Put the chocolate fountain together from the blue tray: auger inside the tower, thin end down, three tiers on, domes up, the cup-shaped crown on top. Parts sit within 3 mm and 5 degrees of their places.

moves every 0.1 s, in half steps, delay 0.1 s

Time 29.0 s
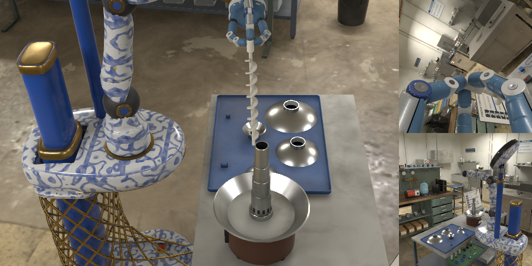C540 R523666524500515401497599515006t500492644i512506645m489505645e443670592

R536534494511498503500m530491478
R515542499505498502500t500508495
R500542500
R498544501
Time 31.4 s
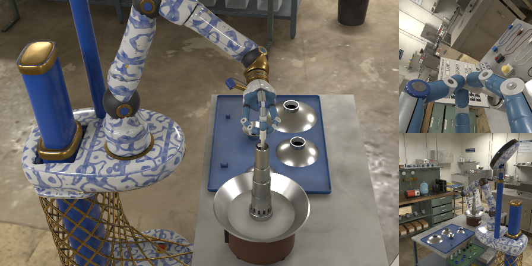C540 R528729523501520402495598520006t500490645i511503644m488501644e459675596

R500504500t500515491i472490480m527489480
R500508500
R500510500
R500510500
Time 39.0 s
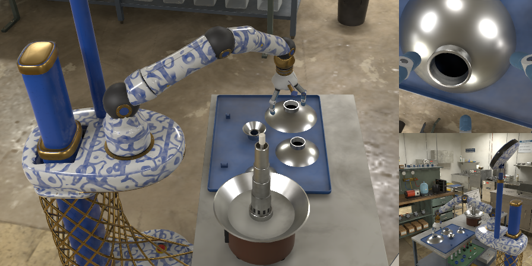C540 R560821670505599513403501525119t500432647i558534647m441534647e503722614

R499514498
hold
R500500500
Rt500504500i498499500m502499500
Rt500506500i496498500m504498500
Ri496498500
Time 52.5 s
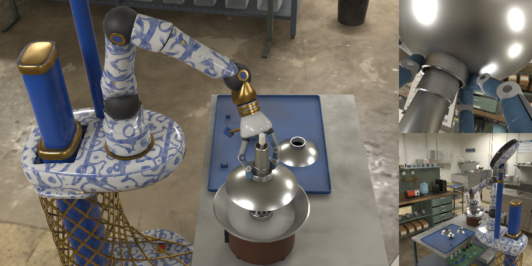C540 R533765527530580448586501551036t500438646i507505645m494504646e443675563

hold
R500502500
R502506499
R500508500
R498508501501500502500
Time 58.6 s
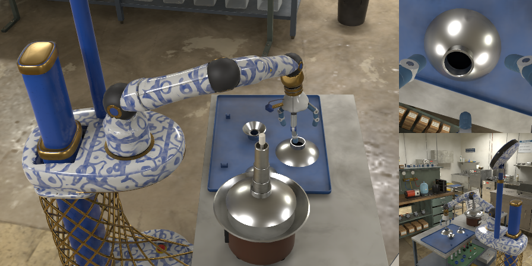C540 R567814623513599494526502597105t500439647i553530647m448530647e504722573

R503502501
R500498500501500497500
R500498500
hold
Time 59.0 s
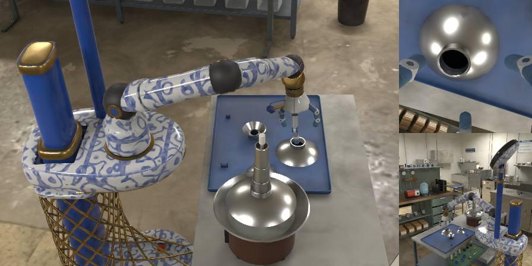C540 R568815624513599495524502597105t500439647i553530647m448530647e505724573

hold
R502518499
R503540501
R503548501
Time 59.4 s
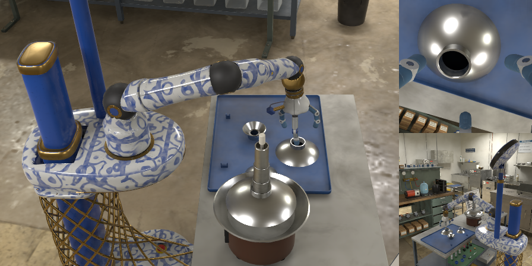C540 R568817624513599495525502597105t500439647i553530647m448530647e505725573

R501542502
R500524500
hold
hold
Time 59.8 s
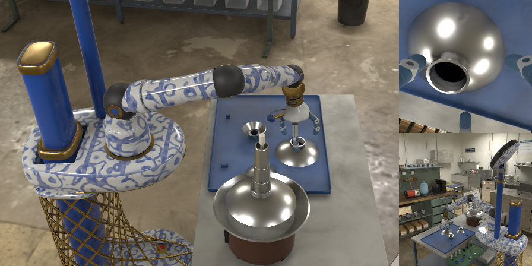C540 R568825624513599495525502597105t500439647i553530647m448530647e507729575

Rt500503500i498499500m502499500
Rt500506500i496498500m504498500
Ri496498500m504498500
Ri496498500m504498500
Rt500497500i496498500m504498500
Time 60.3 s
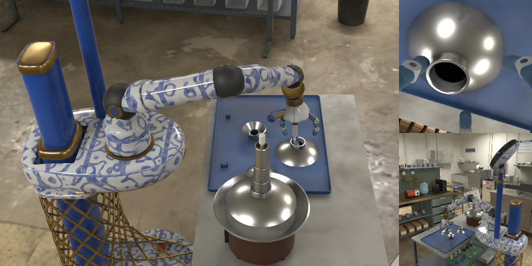C540 R568825624513599495525502597097t500444647i549528647m451528647e507729575

Ri496498500m504498500
Ri496497500m504497500
Ri496497500m504497500
Ri496497500m504497500
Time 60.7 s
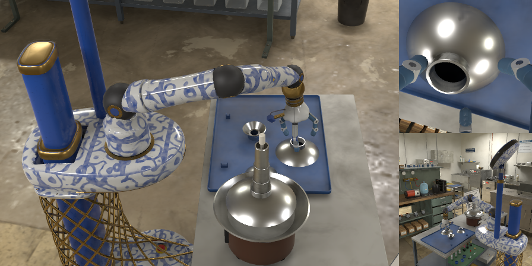C540 R568825624513599495525502597092t500441647i545526647m456526647e507729575

Ri496498500m504498500
Ri495498500m505498500
Ri496498500m505498500
Ri496498500m504498500
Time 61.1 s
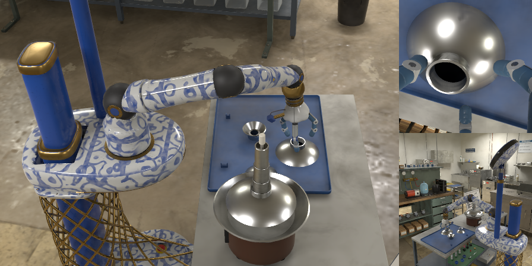C540 R568825624513599495525502597084t500441647i540523647m461523647e507729575

Ri496497500m504497500
Ri496497500m504497500
Ri496497500m504497500
Ri495498500m505498500
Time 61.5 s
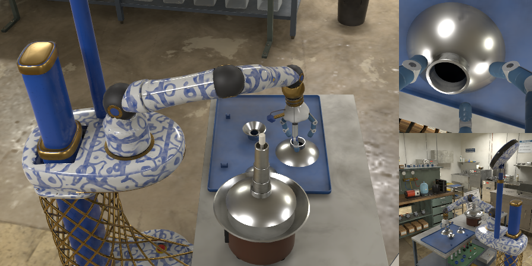C540 R568825624513599495525502597077t500441647i535520647m465520647e507729575

Ri495498500m505498500
Ri495498500m505497500
Ri496497500m504497500
Ri496497500m504497500
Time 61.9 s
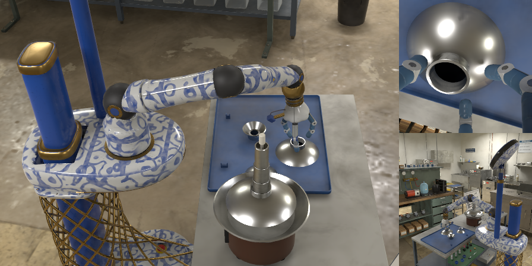C540 R568825624513599495525502597069t500441647i530517647m471517647e507729575

Ri496497500m505497500
Ri495498500m505498500
Ri495498500m505498500
Ri495497500m505497500
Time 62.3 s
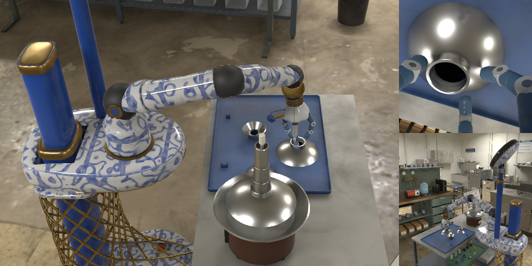C540 R568825624513599495525502597061t500441647i525514647m476514647e507729575

Ri496497500m504497500
Ri496497500m504497500
Ri495497500m505497500
Ri495497500m505497500
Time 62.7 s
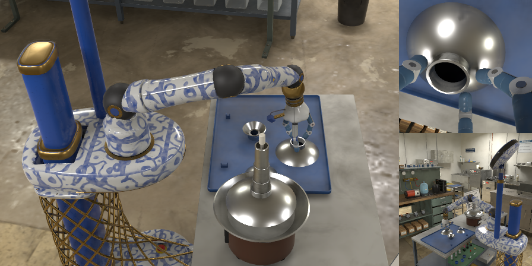C540 R568825624513599495525502597053t500441647i520511647m481511647e507729575

Ri495497500m505497500
Ri495497500m505497500
Ri495497500m505497500
Ri495497500m505497500
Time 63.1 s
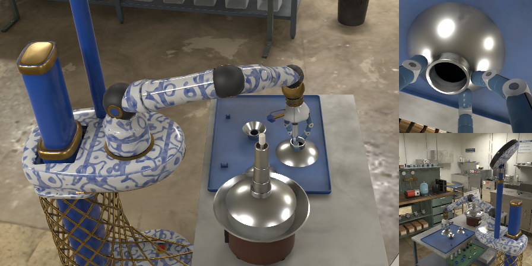C540 R568825624513599495525502597044t500441647i514508647m487507647e507729575

Ri495497500m505497500
Rt500503500i498499499m502499499
Rt500507500i495497497m506497497
Rt500510499i492495494m509495494
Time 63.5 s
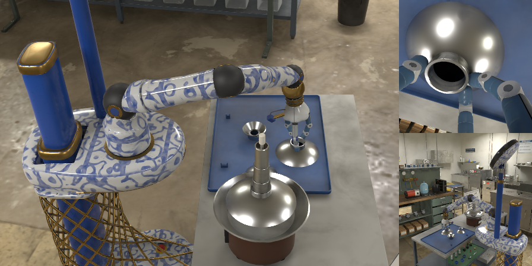C540 R568825624513599495525502597037t500443647i510506647m491506647e507729575

Rt500511499i490494493m510493493
hold
Ri492494495m506493496
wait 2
R497500499497500486500
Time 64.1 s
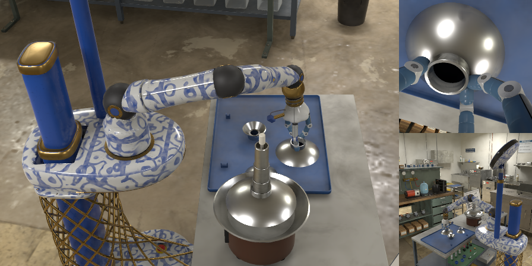C540 R568825624513599495525502597033t500444646i508505645m494505645e507729575

R496500500494500472500e489464501
R494498501491500466500
R494500501490500465500
R494502501490498465500i494493496
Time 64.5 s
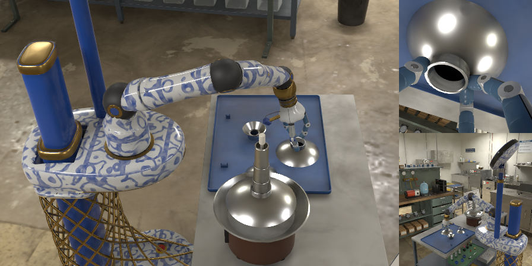C540 R568825624529595491525502597033t500444646i507506645m494505646e505723576

R491502500490498465500e493476524
R493502499491500466500e497488524
R496502500491500466500
R496502500490500465500i496493497m506492495
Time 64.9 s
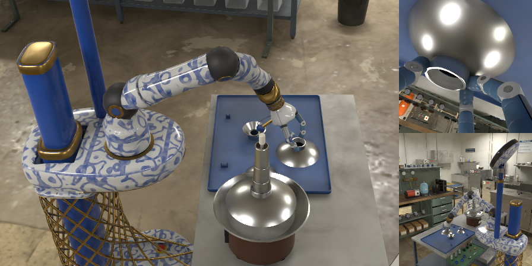C540 R568825624552584485524502597032t500444646i506505645m493505646e504718581

R494502501492500468500
R498500501497500486500
R500496500503502505500
R502488499504502516500i498494497
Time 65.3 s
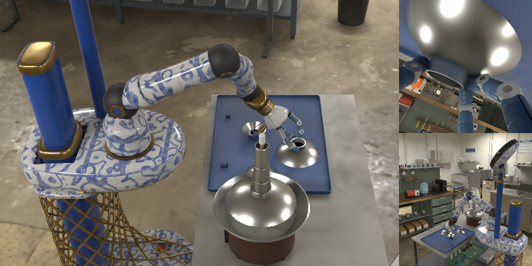C540 R567825624567572482524502597032t500443646i506505645m493505646e505719585

R502478499504500516500
R501466502503500510500
R503454501
R500442500m504493496
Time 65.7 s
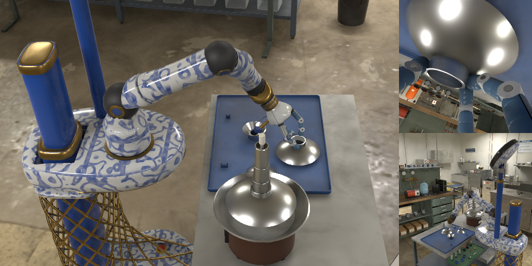C540 R568821624560578484525501597032t500443646i507505645m494504645e502714583

R499436498
R500456500
R500484500
hold
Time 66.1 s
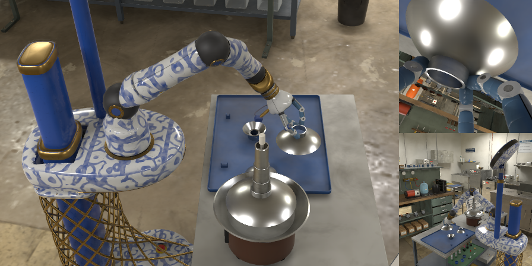C540 R567810624560578484525501597032t500443646i507505645m494504645e498707583

hold
R496486488498504501500t500513500i496493497m505492496
R492470477498508501500t500514499i495492496m506491495
R487452464500514500500e473466480
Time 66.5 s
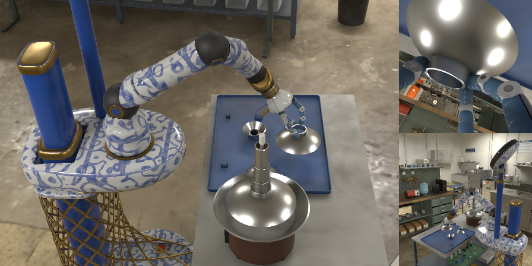C540 R567809623559579483526501597032t500443646i507505645m494504645e497706583

R484438454500518500500t500513500
R481430444500522500500
R480424442500522500500m505491495
R480420438500524500500
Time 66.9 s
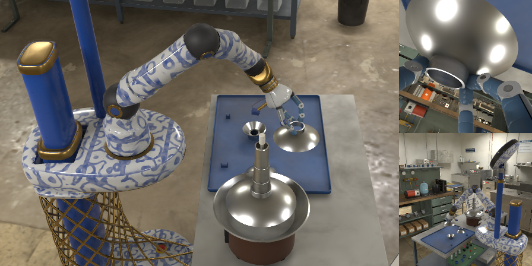C540 R564798614557579477537501593032t500443646i507504645m494504645e490697579

R480420438498524501500
R480420438498524501500e442458486
R480420438500524500500
R482420437500524500500i496492496m504491495
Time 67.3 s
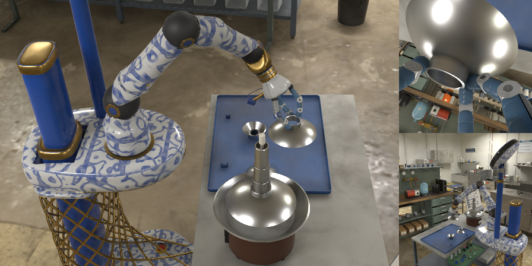C540 R560781601552579467552501586032t500443646i507504645m494504645e477686576

R480418438498526501500
R480418438499526503500
R480420438501524502500
R481420435500524500500e451478502
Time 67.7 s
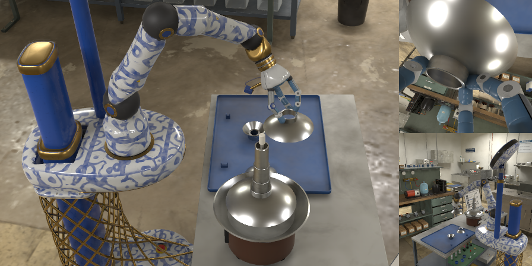C540 R555765588546579459566501575032t500443646i507504645m494504645e465679575

R480420438498524501500
R482420437498524501500
R482418437498524501500
R480420438500524500500i497492497m503492496
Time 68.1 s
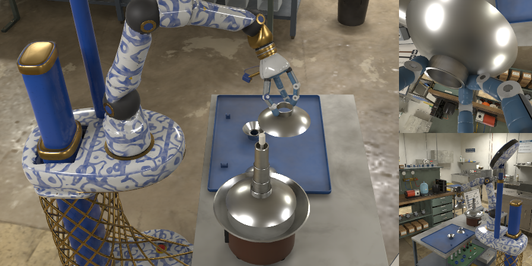C540 R551748574538579452578501563032t500443646i507504645m494504645e455675577

R479420436500526500500
R479420436498526501500
R480422438498524501500
R481424435497524499500
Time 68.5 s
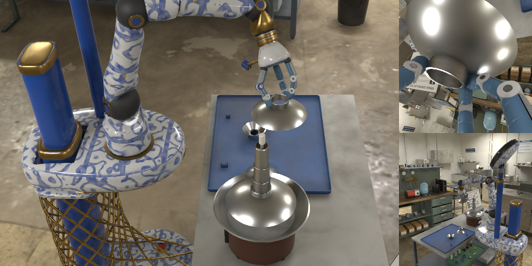C540 R546732561529580447588501548032t500443646i507504645m494504645e449673579

R478430430497526499500
R476448422498530501500e510506476
R474470414498532501500e515510469
R474500410498534501500
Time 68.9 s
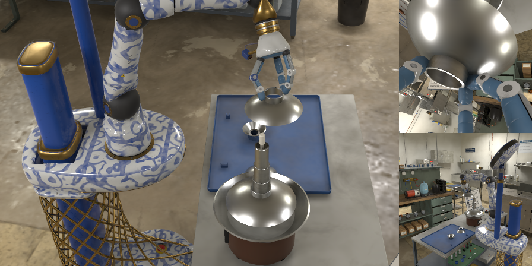C540 R542718547518580442595501531032t500443646i507504645m494504645e449673577

R471526413498534501500
R474550423498530501500
R477564437500524500500
R488566465500514500500
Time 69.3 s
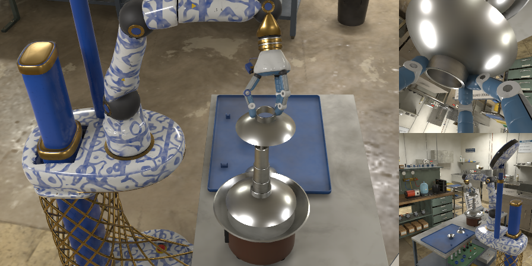C540 R535724527502580439600501506032t500443646i507504645m494504645e453676569

R495566487
R499566498
R499564503
R499562503e508506485
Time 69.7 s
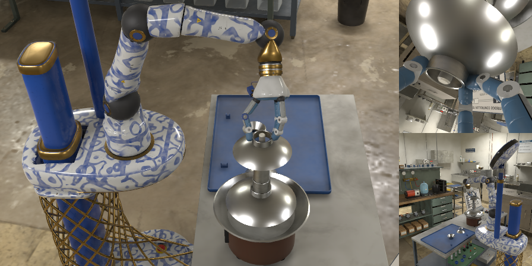C540 R534736523500579439600501501032t500443646i507504645m494504645e454676568

R499560503
R500552500
R498540501
R499520503
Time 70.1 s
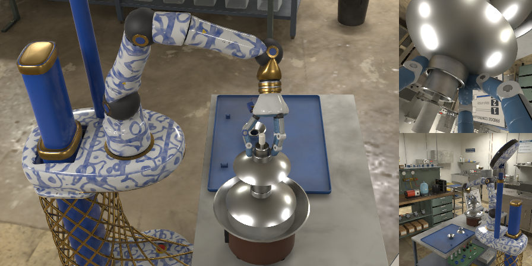C540 R534749523500579439600501501032t500443646i507504645m494504645e456678565

R498506501
R500498500
hold
hold
R500502500
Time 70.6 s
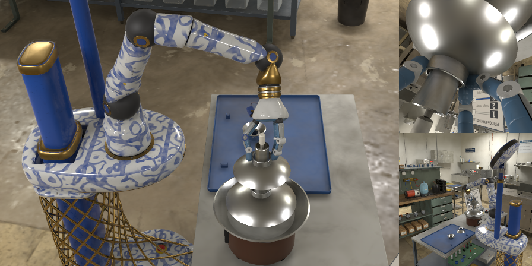C540 R534752523500579439600501502032t500443646i507504645m494504645e456678564

R500508500
R501510502
R499510503
R498508501
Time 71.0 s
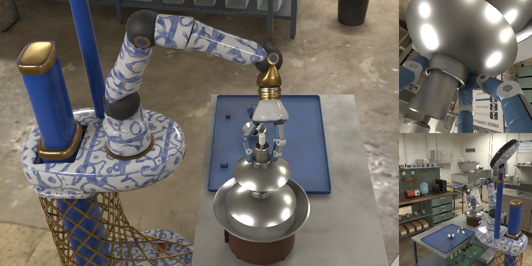C540 R534754524500579439600501502032t500443646i507504645m494504645e457679564

R500508500501500502500
R500510500
R500510500
hold
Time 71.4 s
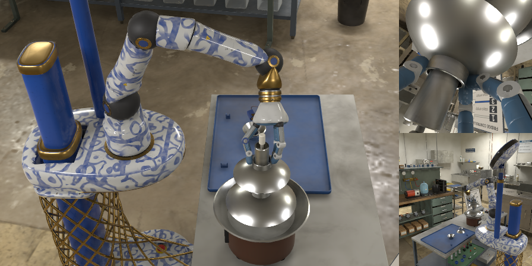C540 R534756524499580440600502501032t500443646i507504645m494504645e458679564

hold
hold
R500514500
R498532501
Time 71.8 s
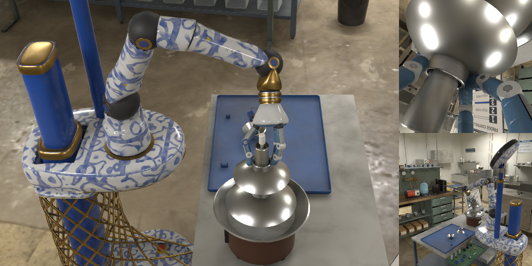C540 R534757524500580440600502502032t500443646i507504645m494504645e458679563

R498542501
R500542500
R500530500
R501520502t500510500i497495498m503495498
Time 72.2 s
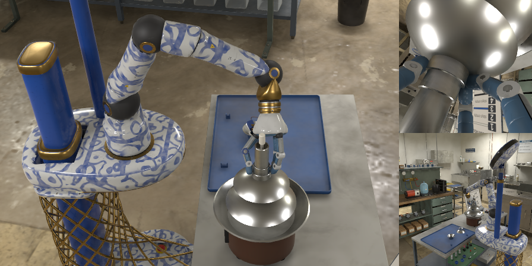C540 R534765524499580440600502501032t500443646i507504645m494504645e460681562

R498508501t500503500i499498499m501498499
R498500501t500499500i501500500m499500500
R500496500t500499500i502500500
R500492500t500498500i503501500m499500499
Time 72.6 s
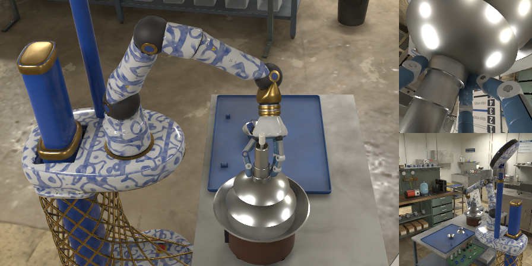C540 R534767524499580440600502502035t500441646i507505645m493505646e461681561

R500488500t500498500i503501500m498501499e493500495
R499486498t500495500i507504500m493504500
R499486498t500491500i517510501m482510501
R500486500t500487500i526515502m474515502
